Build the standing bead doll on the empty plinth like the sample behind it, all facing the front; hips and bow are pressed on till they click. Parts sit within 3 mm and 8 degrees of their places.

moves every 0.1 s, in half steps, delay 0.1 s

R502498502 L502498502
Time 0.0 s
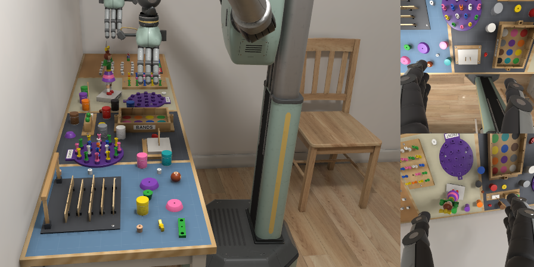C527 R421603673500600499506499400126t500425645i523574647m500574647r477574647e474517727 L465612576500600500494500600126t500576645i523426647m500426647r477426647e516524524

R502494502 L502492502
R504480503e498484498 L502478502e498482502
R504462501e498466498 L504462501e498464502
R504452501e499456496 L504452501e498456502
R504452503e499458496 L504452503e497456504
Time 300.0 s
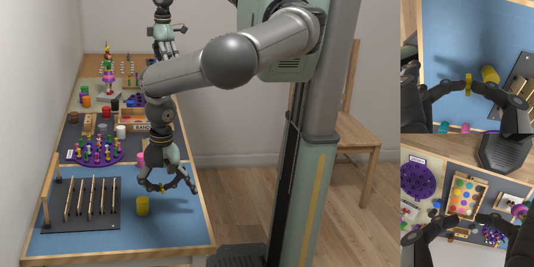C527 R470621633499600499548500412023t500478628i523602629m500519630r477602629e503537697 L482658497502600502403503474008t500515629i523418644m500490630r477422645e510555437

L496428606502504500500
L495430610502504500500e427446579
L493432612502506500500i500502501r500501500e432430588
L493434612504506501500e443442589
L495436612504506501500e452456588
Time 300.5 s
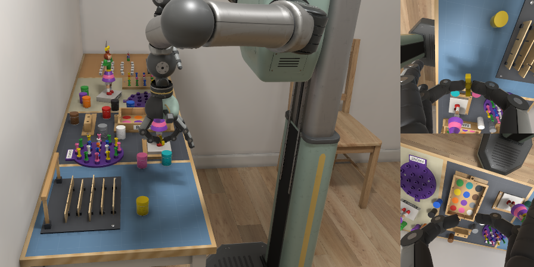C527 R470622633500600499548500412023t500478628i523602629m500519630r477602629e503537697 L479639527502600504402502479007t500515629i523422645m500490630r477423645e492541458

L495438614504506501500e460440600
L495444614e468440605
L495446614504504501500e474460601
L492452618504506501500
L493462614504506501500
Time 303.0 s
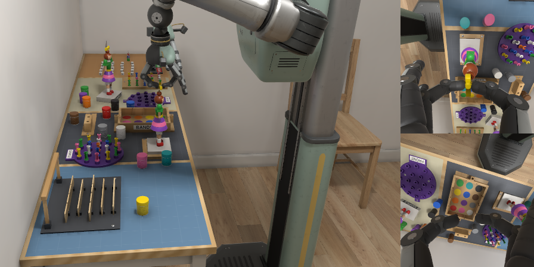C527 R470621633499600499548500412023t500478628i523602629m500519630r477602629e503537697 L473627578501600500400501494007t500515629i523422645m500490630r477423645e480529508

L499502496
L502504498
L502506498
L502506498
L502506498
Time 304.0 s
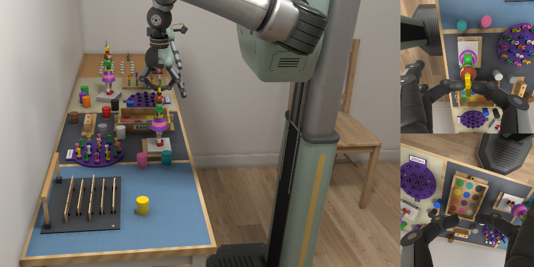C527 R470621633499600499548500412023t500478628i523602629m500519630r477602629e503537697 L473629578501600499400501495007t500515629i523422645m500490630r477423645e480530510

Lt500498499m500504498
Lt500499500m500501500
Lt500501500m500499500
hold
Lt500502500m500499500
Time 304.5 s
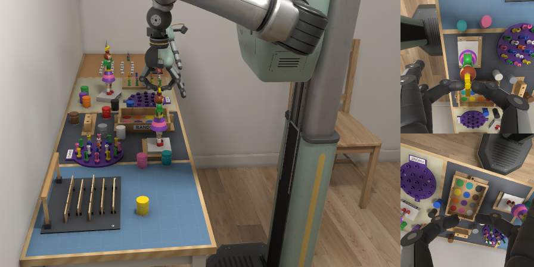C527 R470621633500600499548500412023t500478628i523602629m500519630r477602629e503537697 L473629578501600499400501495009t500515629i523422645m500489630r477423645e480530509

Lt500502500m500498500
Lt500505500i500498499m500495500r500498499
Lt500506500i500488494m500492500r500488494
Lt500504500i500486492m500494500r500483491
Lt500501500i500483489
Li500486490r500487491
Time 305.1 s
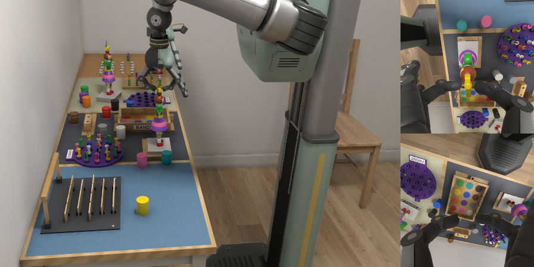C527 R470621633499600499548500412023t500478628i523602629m500519630r477602629e503537697 L473629578501600499400501495022t500521629i523410638m500482630r477408638e480530510

Li500489492r500490492
Lt500497500i500492494m500502500r500491493
L502490498t500499500m500501500
L502482500500500498500t500496499i500500499m500506498r500499500e506484503
L502478500t500499500i500500499m500501500r500500499e506484501
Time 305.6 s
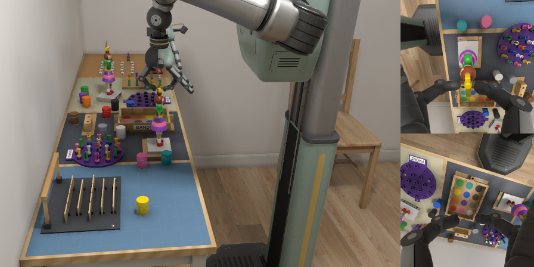C527 R470621633500600499548500412023t500478628i523602629m500519630r477602629e503537697 L473627578502600499400502495018t500519628i523398630m500483630r477397629e480528510

L502480498500500498500m500501500
L502488498t500495498i500499499m500508497r500501501
Lt500500501i500496496m500500501r500497497
Lt500499500i500496496m500502500
Lt500500501i500497498m500497502
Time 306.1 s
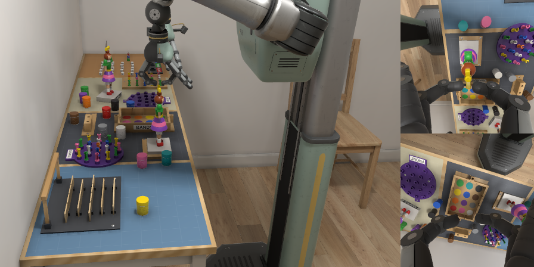C527 R470621633499600499548500412023t500478628i523602629m500519630r477602629e503537697 L473625578503600499400503495012t500516628i523402633m500487630r477400632e481527509

Lr500497498
hold
L505498497i500497497r500496496
Lr500498498
L504500499
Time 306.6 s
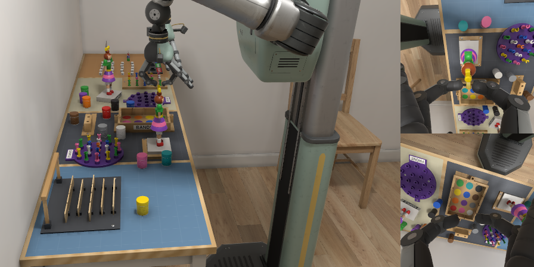C527 R470621633499600499548500412023t500478628i523602629m500519630r477602629e503537697 L473625578503600499400503495013t500516629i523399630m500486630r477398629e481527509

hold
hold
L502498498
Lt500497500m500503500
L502500498t500495500m500505500
L502502498
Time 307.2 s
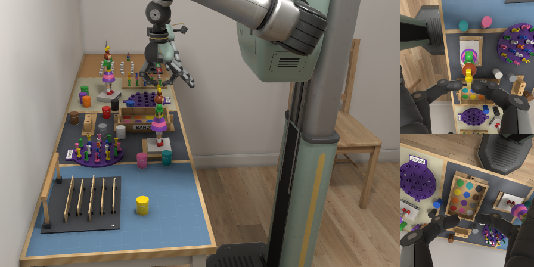C527 R470621633499600499548500412023t500478628i523602629m500519630r477602629e503537697 L473625578503600499400503495008t500514629i523398629m500488631r477397629e481527509

L502504498t500496500m500505500
L502504498t500496500m500505500
L502502498m500505500
L502502498t500496500m500504500
L502504498t500496500m500503500
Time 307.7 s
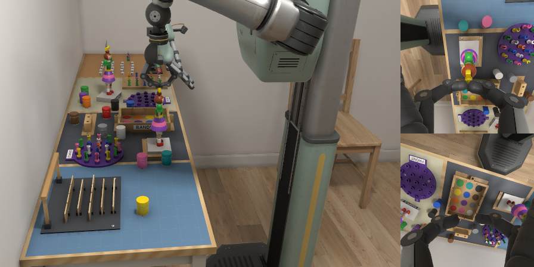C527 R470621633499600499548500412023t500478628i523602629m500519630r477602629e503537697 L473626578503600499400503495000t500509629i523398629m500494631r477397629e480528509

Lt500499499m500503498
L503506496t500495496i500504503m500511493r500504504
L503508496t500490493i500506505m500518487r500506505
Lt500488492i500506505m500521485r500506505
L505508497i500506505r500506505
L505510497i500506505r500506505
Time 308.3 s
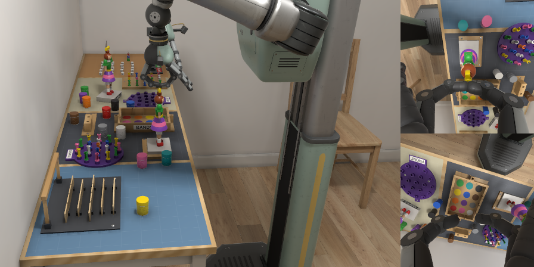C527 R470621633499600499548500412023t500478628i523602629m500519630r477602629e503537697 L473627578503600500400503495000t500508627i523403633m500495629r477403634e480528509

Li500507505r500507505
L502512498i500507504r500507505
Li500507504
L505514497i500507504r500505503
L505514497i500507504
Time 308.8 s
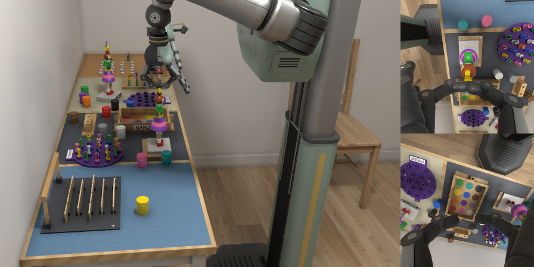C527 R470621633499600499548500412023t500478628i523602629m500519630r477602629e503537697 L473627578502600500400502495000t500507626i523413640m500496628r477411640e480529510

Li500507504m500519488
Li500507503r500503502
Lr500503502
hold
L505504495t500492495i500498499m500516490r500500499
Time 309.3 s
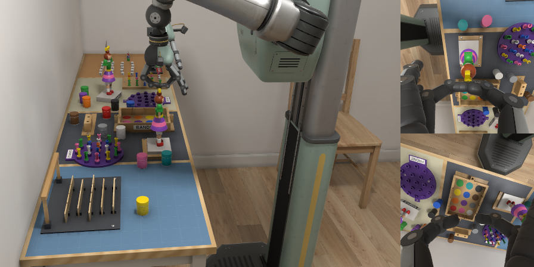C527 R470621633499600499548500412023t500478628i523602629m500519630r477602629e503537697 L473627578502600500400502495000t500507626i523422645m500496628r477416643e480529510

L507486493500498498500t500504500i500490495m500500498r500493495
L517466482500488498500t500517503i500481489m500482502r500487491e509476481
L533450462500474502500t500520501i500482489m500476502r500487491e519450464
R506496497500500500500 L559454439500458502500t500519502i500487491m500477503r500487490e520456440
L578466418500444502500t500513501i500491493r500491493e517478418
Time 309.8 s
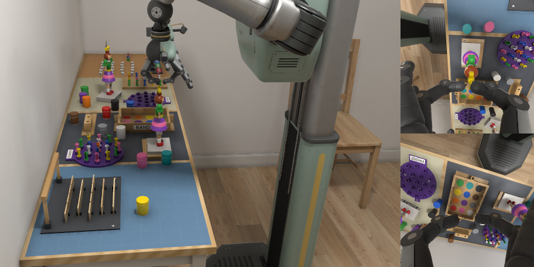C527 R470621633500600499548499412023t500478628i523602629m500519630r477602629e503537697 L480619571502600500403502476029t500523628i523404634m500477630r477404634e483521501

R503498496 L579482410498438502500i500494495e521480418
L572492417498442500500m500498500e527474433
L559500435498454500500e521484448
L544502456498468500500
L526502475498480498500
